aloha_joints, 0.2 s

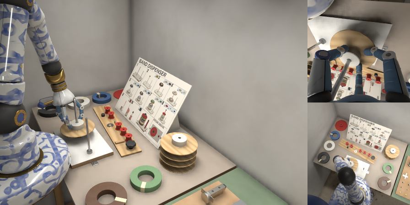R joints -43 18 10 135 -29 36 13, 294 198 81, 14 -21 -97, 44 89 -13, 48, tips 0 -37 147, 19 11 143, -31 19 146. Torso joints 582. Base. Camera 55 -776 676, 50 74 -46, 84 -54 4
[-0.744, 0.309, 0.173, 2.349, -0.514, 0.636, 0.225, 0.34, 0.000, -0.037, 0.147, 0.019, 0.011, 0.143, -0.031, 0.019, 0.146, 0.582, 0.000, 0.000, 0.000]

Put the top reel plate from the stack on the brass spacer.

[-0.766, 0.363, 0.149, 2.358, -0.566, 0.577, 0.282, 0.23, 0.000, -0.027, 0.145, 0.019, 0.011, 0.143, -0.022, 0.008, 0.142, 0.582, 0.000, 0.000, 0.000]
